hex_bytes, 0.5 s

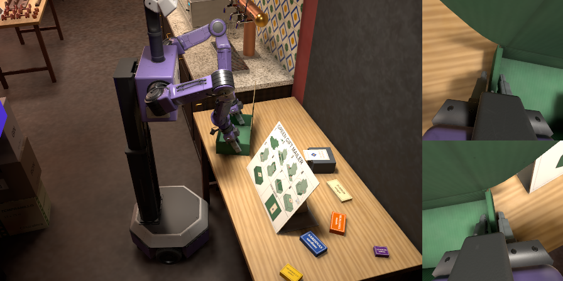R 109 1231 1475, 44 89 -6, -14 0 -99, 27. L 144 1239 1730, 44 90 -6, -14 0 -99, 27. Base. Camera 1279, -2 62 78, 100 3 0

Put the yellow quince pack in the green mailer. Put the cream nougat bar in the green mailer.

9BA91E4778078017FF1269AE7F82D77DC7438929A3800800800
